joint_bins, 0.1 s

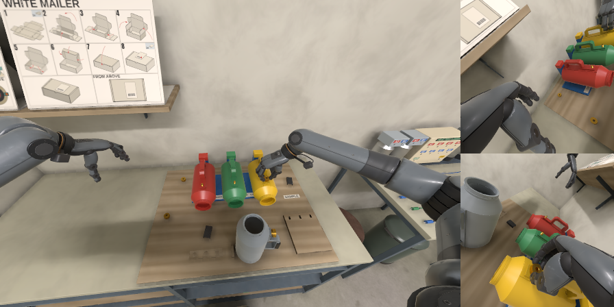R joints 49 69 -54 99 107 -59 -52, 559 -209 198, 0 -2 -100, 14 99 -2, 15, tips 16 36 121, 25 68 124, 6 68 124, -13 41 58. L joints 5 86 1 118 86 -60 5, 538 364 338, 0 0 -100, -91 42 0, 87, tips 17 5 123, 28 -98 125, 6 -99 125, -17 -99 121. Torso joints 781. Base. Head -5 41. Camera 133 -7 723, 75 -6 -66, -9 -100 0

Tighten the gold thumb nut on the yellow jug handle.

126 134 123 140 106 143 168 3 125 112 138 129 136 131 128 138 133 128 128 128 129 128 127 128 128 128 128 232 128 128 128 128 128 128 128 128 128 128 128 128 128 128 128 128 128 128
